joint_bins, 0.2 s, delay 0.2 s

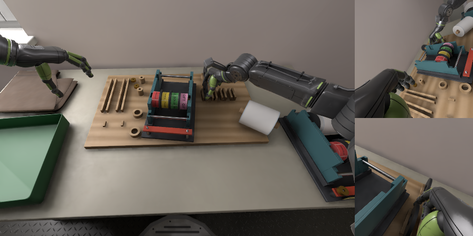R joints 77 35 -87 78 63 -45 55, 633 -119 61, -1 31 -95, 100 4 0, 45, tips 15 5 124, 15 87 125, 6 44 69, -10 40 61, -21 39 55. L joints 51 66 -29 100 99 -73 -19, 488 303 220, 6 -19 -98, -70 69 -18, 84, tips 15 3 124, 21 -96 125, 4 -97 125, -13 -96 121, -27 -95 107. Torso joints 344. Base. Head 0 52. Camera 98 1 546, 62 0 -78, 0 -100 0

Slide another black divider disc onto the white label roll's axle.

130 129 129 129 129 126 128 81 128 128 128 128 128 128 128 128 127 128 128 128 128 129 127 128 128 128 128 128 128 128 224 128 128 128 128 128 128 128 128 128 128 128 128 128 128 128 128 128 128 128 128 128
